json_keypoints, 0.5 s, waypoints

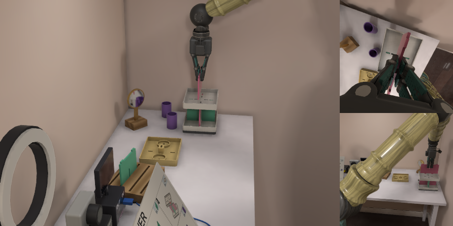R 762 -518 214, 0 0 -100, -97 -22 0, 4. Base. Camera 281 1058 765, 33 -86 -40, -93 -36 0
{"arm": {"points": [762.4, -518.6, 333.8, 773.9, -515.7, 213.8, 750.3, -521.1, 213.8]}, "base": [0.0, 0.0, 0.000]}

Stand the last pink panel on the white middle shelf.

{"arm": {"points": [761.2, -518.0, 328.3, 770.7, -515.6, 208.3, 751.2, -520.1, 208.3]}, "base": [0.0, 0.0, -0.001]}
